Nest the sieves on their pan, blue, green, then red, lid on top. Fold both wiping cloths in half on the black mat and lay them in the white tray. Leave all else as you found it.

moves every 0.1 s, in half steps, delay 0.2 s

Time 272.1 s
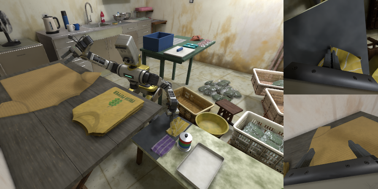C535 R360594494425546453446499584110e371610571 L564749502500600500599500517003e559697574

L534460492500534500500e521492488
L536472490500536500500
L538478491500536500500
L538484491500536500500e522486490
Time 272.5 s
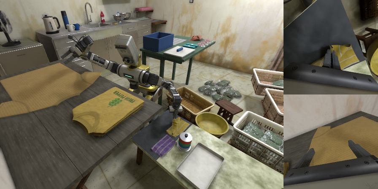C535 R360594495425546453446499584110e371610571 L571740501500600500600500495003e564695572

L538488491500536500500e510500488
L536492490500536500500e512498488
L538498493500536500500e510500488
L538504493500538498500e506506487
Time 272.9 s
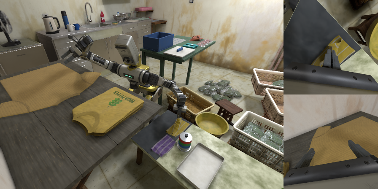C535 R360594495425546453446499584110e371610571 L579737498500600500595500468003e569691570

L538508491500538500500e508502487
L538512491500536500500e509504485
L540520491500534500500e503512484
L540528491498532498500e505508485
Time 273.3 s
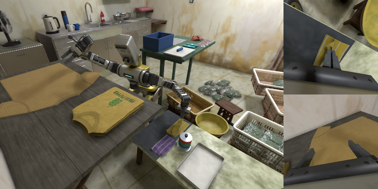C535 R360594495425546453446499584110e371610571 L588738497500600500582501443003e571692567

L536534492500524498500e506504487
L532538494500514500500e499516484
L525540495e489528482
L519536495e488524486
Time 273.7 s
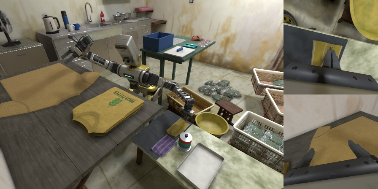C535 R360594495425546453446499584110e371610571 L596744495500600501569500427003e573693563

L511520498
L504506499
hold
hold
